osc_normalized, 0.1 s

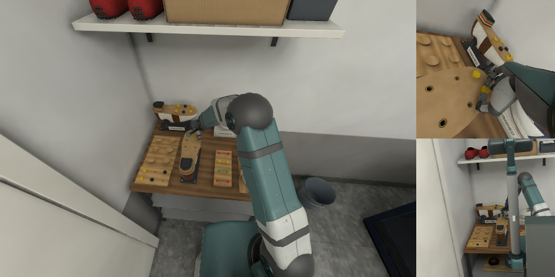R 609 296 126, 0 0 -100, 89 45 0, 12, tips 17 28 106, 19 65 108, 6 45 80. Base. Head 5 50. Camera 16 180 813, 64 6 -77, 9 -100 0

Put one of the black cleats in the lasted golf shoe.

[0.001, 0.002, -0.001, 0.000, 0.000, 0.000, 0.75, -0.001, -0.006, 0.003, 0.000, 0.000, 0.000, 0.000, -0.004, -0.018, 0.000, 0.000, 0.000, 0.000, 0.000]
